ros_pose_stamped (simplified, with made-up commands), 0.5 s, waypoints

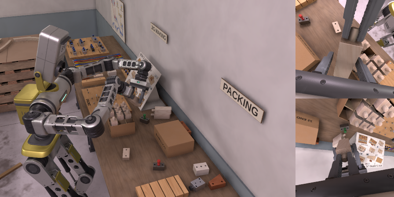R 447 133 285, 31 59 -75, -90 45 -2, 15. L 470 176 236, -23 -49 -84, -89 45 -2, 58. Base. Camera 670 -1253 1136, -7 85 -53, 100 9 0
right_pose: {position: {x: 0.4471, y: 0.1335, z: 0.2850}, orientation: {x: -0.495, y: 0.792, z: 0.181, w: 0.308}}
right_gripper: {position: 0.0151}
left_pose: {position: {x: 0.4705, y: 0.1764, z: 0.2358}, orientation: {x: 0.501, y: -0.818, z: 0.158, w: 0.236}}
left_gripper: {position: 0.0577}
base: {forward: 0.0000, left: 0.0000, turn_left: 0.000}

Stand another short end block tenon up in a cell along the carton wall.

right_pose: {position: {x: 0.4473, y: 0.1335, z: 0.2857}, orientation: {x: -0.494, y: 0.792, z: 0.181, w: 0.309}}
right_gripper: {position: 0.0001}
left_pose: {position: {x: 0.4811, y: 0.1977, z: 0.2651}, orientation: {x: 0.518, y: -0.808, z: 0.152, w: 0.235}}
